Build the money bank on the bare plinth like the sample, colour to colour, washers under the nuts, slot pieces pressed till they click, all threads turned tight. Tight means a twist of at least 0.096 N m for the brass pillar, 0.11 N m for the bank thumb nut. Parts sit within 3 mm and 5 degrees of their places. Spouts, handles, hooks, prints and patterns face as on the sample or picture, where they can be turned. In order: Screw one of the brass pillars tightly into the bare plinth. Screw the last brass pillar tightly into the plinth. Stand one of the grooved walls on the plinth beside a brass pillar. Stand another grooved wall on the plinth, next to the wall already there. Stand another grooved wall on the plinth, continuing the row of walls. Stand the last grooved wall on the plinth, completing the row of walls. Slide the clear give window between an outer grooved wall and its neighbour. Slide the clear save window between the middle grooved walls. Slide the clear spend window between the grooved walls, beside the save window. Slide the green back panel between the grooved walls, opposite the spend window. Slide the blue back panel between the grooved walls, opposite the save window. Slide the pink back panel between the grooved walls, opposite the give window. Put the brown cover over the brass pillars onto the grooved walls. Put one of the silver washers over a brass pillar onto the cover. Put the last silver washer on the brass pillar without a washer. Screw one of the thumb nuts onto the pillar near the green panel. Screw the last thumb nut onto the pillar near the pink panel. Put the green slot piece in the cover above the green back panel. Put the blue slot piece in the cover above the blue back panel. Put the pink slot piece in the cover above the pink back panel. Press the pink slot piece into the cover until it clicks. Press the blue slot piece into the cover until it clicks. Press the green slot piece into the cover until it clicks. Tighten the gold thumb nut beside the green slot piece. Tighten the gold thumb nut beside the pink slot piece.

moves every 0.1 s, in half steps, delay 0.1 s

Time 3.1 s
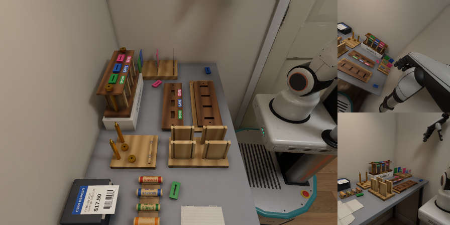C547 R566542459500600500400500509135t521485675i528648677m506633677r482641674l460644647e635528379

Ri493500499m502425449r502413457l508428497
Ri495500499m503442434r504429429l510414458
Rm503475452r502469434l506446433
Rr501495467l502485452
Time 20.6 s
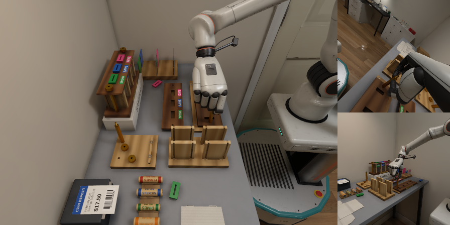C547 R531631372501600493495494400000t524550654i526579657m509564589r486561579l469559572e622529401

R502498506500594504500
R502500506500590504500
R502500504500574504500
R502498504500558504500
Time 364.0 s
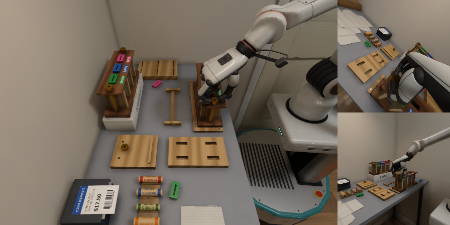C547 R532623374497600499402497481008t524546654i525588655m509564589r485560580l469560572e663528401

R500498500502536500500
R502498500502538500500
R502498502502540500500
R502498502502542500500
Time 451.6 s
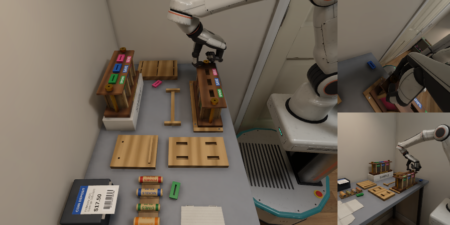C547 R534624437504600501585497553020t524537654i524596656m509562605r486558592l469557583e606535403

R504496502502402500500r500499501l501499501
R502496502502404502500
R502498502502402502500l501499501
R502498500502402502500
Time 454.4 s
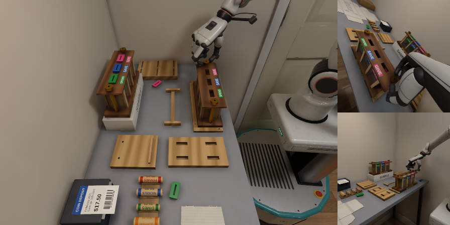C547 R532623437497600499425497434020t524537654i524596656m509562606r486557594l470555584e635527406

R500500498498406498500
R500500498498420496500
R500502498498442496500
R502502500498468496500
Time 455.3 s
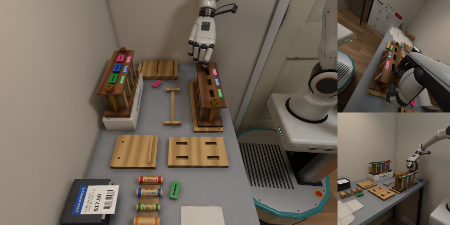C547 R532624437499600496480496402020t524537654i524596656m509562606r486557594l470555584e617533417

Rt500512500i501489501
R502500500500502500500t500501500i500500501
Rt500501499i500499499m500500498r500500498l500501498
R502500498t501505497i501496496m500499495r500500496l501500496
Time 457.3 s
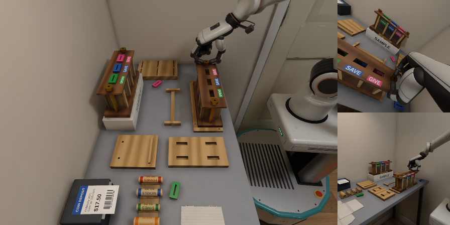C547 R533624438497600499401498516009t524545654i525588655m509564589r485560579l469560572e655526393

R500498498502536500500
R500498498502534500500
R500498498502534500500
R500498500502534500500
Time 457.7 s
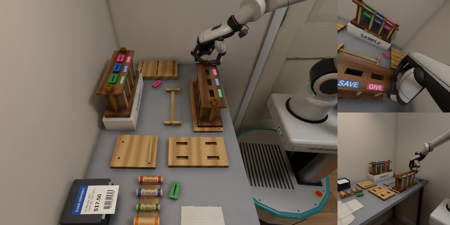C547 R533624438497600500410497544009t524545654i525588655m509564589r485560579l469560572e659527393

R500498500502536500500
R500498498502540498500
R500498498502542498500
R500498500502542500500
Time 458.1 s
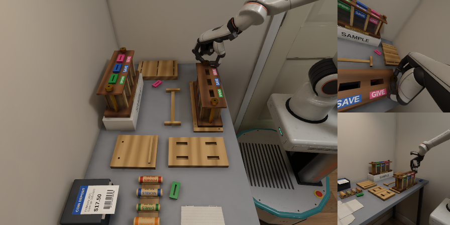C547 R534624438498600501425498566009t524545654i525588655m509564589r485560579l469560572e659527395

R500498500502544500500
R500498500502558498500
R500498498500576498500
R500498498500586498500
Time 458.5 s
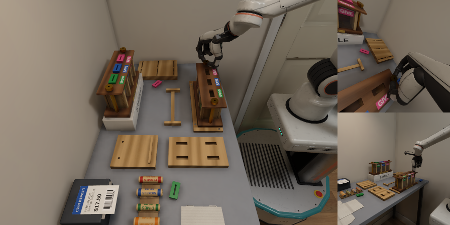C547 R534624437499600502461497592009t524545654i525588655m509564589r485560579l469560572e650526397

R500498498500592498500
R498498498500596498500
R498498500500600496500
R498498500500600496500
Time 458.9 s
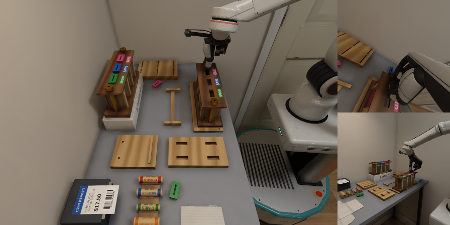C547 R534624437501600503541496591010t524545654i525588655m509564589r485560579l469560572e627528399

R498498500498600498500
R500498500498600498500
R500498500498602498500
R500498502498602500500
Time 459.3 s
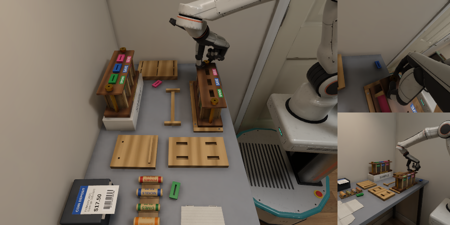C547 R534624436504600502589496546009t524545654i525588655m509564589r485560579l469560572e605536403

R500498504498602500500
R500498504498600500500
R500498504498600500500
R500498504498598502500
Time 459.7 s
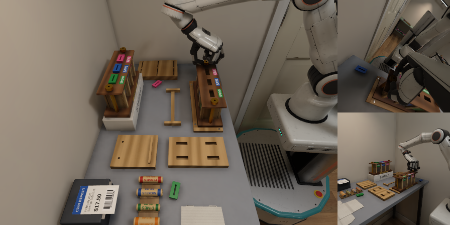C547 R533624436504600500596496472009t522545654i525587655m509564589r485560579l469560572e596543412

R500498502498588502500
R502498502498570502500
R502498502498552502500
R502496500498532502500
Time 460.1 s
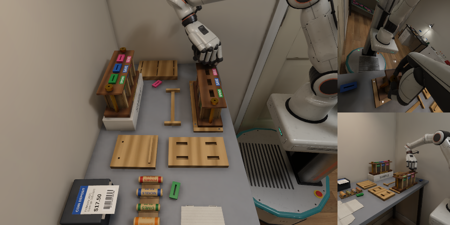C547 R533624436504600498568496427009t522545654i525587655m509564589r485560579l469560572e598543419

R502498500498514502500
R502498500
hold
Rt506510497r500501500
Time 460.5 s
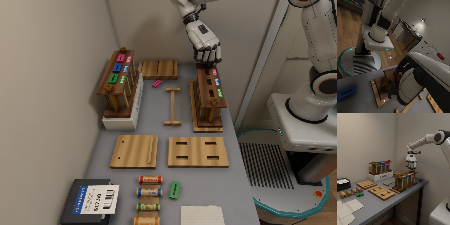C547 R533624436503600497564496423009t522545654i525587655m509564589r486561580l469560572e599543419

Rt503506498i500496499
R502496500t500501500i500499500r500500499
Rt500499500i500501500r500499500
Rt500498500i500501500
Rt501498499i500502499
Rt501498499i500502499
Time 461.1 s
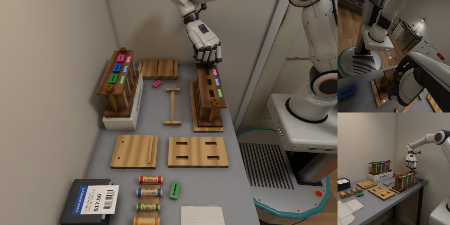C547 R533624436503600497564496423012t521543654i525589655m509564589r486560580l469560572e599542419

Rt501492500i499509500m500499505r500499502l500499502
Rt501492501i499509501m500499508r500498509l501497508
R502490498500496502500t501494501m500499508l501498505
R502476498500488502500m500500509r500499505l501498508
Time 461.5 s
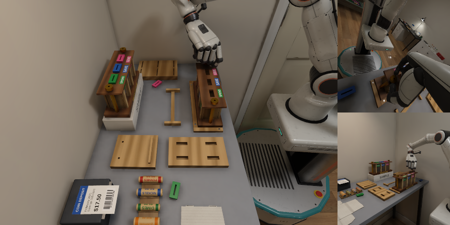C547 R533624436503600497564496423023t522535654i524598655m509563595r486558586l469557577e599542419

R502466500500482500500m499499508r500500503l501499506
R500466500500480500500m499499506r500500503l501498504
R500474498500484500500t501500500r500500503l501500502
R502486498r500500503
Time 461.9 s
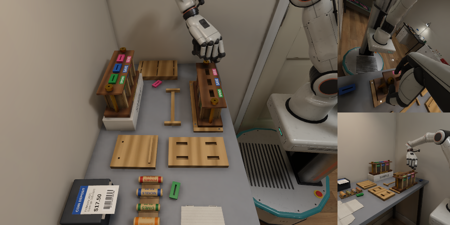C547 R532616436502600497574496433025t523534654i524599656m508562604r486557591l470555584e599542418

Rm500500501r500500503l500500501
Ri499501501
hold
R502498500t500499501i499502502
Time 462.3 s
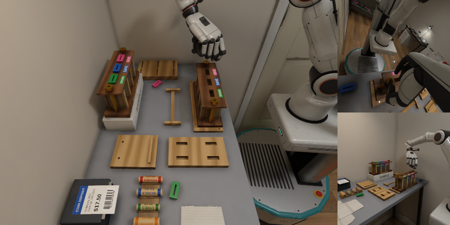C547 R532616436503600497575496433025t524534654i523600656m508561605r486557594l469555585e598542418

Rt500493510i498510512
Rt500477520i497527520
Rt500461519i499537516
Rt500461509i501529507
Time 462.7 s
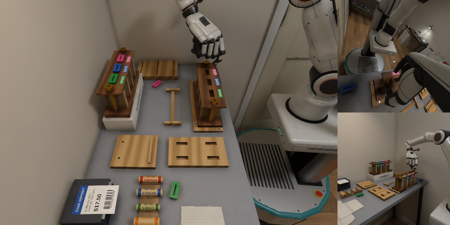C547 R532616436503600497575496433076t523501677i521636678m508562605r486557594l469555585e598542418

Rt498476500i501519499
Rt498490498
Ri500504499
hold
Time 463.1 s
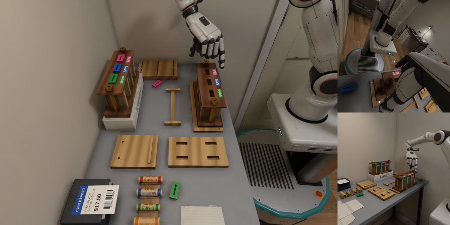C547 R532616436503600497575496433099t521485675i521648676m508562605r486557594l469555585e598542418

hold
hold
hold
R501490490508490505500t500510501i500496501
R498484476516478507500t500516502i500491502
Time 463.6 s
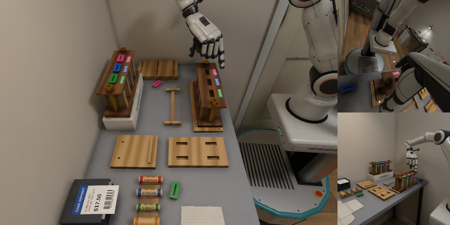C547 R532615435500600501578500438091t522491676i521645677m508562605r486557594l469555585e599542416

R493484449519462509500t500516501i500490501
R487490429521448509500t500513500i500488500
R480494413522440507500t500512500i500488500
R476498402520434503500t500513500i500488500
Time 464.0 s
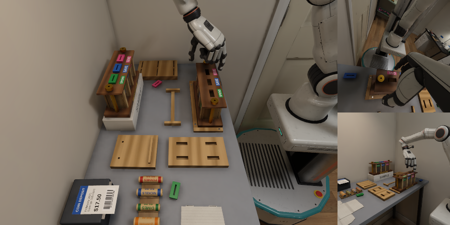C547 R529614422492599513594512468067t522507677i521631678m508562605r486557594l469555585e603537404

R475500396518430501500t500513500i500487500
R475500394518432501500t500511500i500488500
R473500388518432501500t500502500i500488500
R471500384518434499500t500502500i500495500
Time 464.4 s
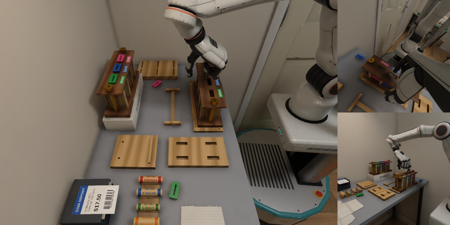C547 R522614399482596520596513523046t522520677i521615678m508562605r486557594l469555585e604536391

R470502380516436499500t500502500i500496500
R470502378516440501500i500498500
R470500378516442503500i500496500
R470502382514448505500t500508499i500490499m501500497r500500497l501501498
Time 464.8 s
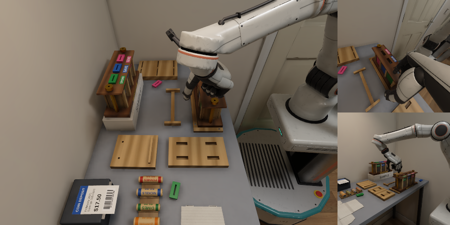C547 R515614372472593523575507565043t522522677i522610678m508562605r486557594l469555585e603540377

R468502380512452507500t500503500i500497500m501500500r500500499l501500500
R468504382512456507500t500499500i500503500m500500501r500500501
R467508384510460507500
R467514384508466507500
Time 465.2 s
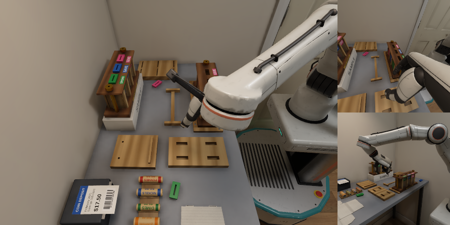C547 R508616344462590520549501587040t522523676i522609678m509561605r486557594l470555584e601546364

R465522384506470506500
R467532388504474506500
R469548396502478506500
R470564404502482506500
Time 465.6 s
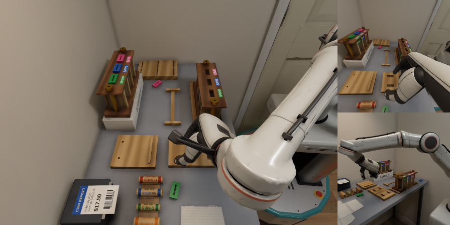C547 R501623318456588517530497595041t522523676i522610678m509561605r486557594l470555585e596560348

R475582426500488506500
R481594447498492504500
R490580473
R495556492498498502500
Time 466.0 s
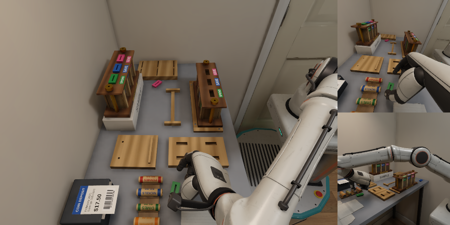C547 R497642305453587515524496597041t522523676i522610678m509561605r486557594l470555585e592575339

R498526502
R500506504
hold
hold
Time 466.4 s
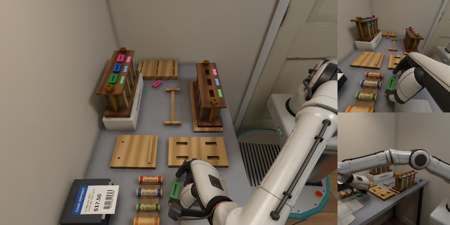C547 R497646305452587514524497597041t522523676i522610678m509561605r486557594l470555585e592576339

hold
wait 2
R502496504
hold
R502496504
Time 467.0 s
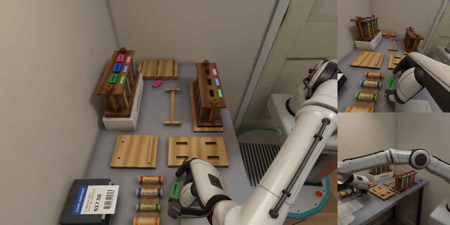C547 R497646305453587514524497597041t522523676i522610678m509561605r486557594l470555585e592576339

hold
hold
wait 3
R502512502t500506500i500496500
R502524502
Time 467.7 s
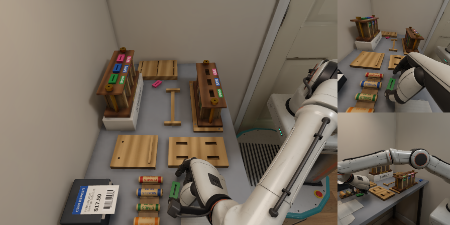C547 R497647305453587514524497597040t522524676i522609678m509561605r486557594l470555585e592576339

R502526502t500506500i500496500
R502518502t500505500i500496500
R502510502i500496500
Rt500504500i500496500
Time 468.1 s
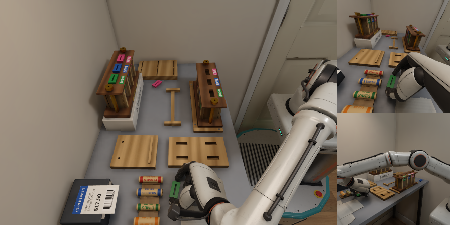C547 R497652305453587514524497597030t522531677i522604678m509561605r486557594l470555585e591577339

Rt500504500i500496500
Rt500499500i499500500
R502490502t500504499i500495499m500500499r500500498l500500499
R502482502t501510498i501489498m500500495r500500496l500500496
R502470500t501515497i502486497r500500496l501500496
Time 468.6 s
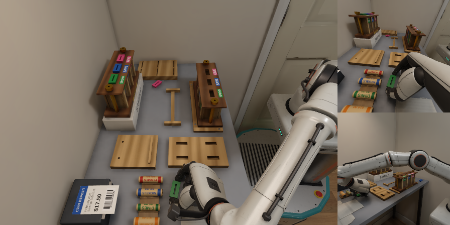C547 R496650305453587514524497597028t522532676i522602678m509561605r486557593l470555584e592577339

R504464500m500500495r500500496l501501496
R504464502t501515497i501486497m500500495r500500496l501501496
R502474502r500500496
R500486502m500500496r500501496l500501497
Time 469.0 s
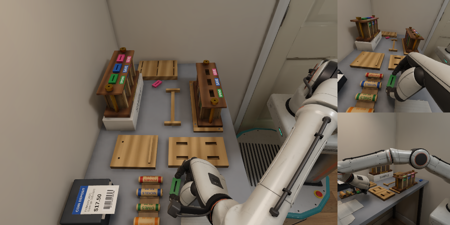C547 R497643305453587514524498597026t522533676i521601677m509562597r486557586l470556578e592575339

R502496502m500500496r500501496l500501497
hold
Ri502487498m500501496r499501496l500501497
R502492502
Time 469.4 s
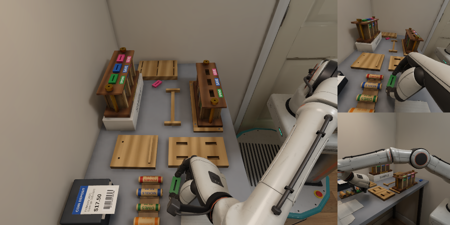C547 R497643305453587514524497597026t522533676i521601677m509562593r486558583l470557575e592575339

R504474506500498500500
R507454514500496500500t500514497m500502498r500502499l500501499
R516438537500496500500
R524430560500494500500
